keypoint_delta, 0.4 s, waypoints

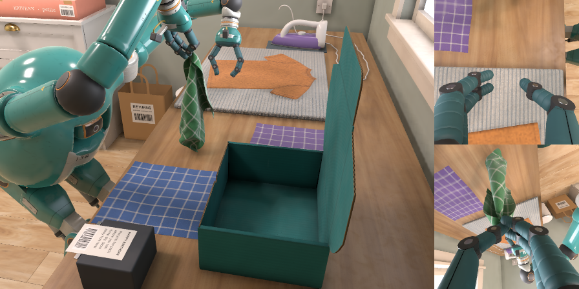R -83 318 986, 19 86 47, -85 -9 52, 0, tips 0 -5 145, 12 -1 146, -12 4 146. L 26 479 1257, -10 90 -42, -97 0 23, 41, tips 0 29 145, 12 -28 147, -12 -29 147. Base. Camera 1382, 0 53 85, 100 0 0

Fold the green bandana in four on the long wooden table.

R490463484519481522516487516t500530479i500477485m500477487 L487511531499479464490479466t500500500i500500500m500500500
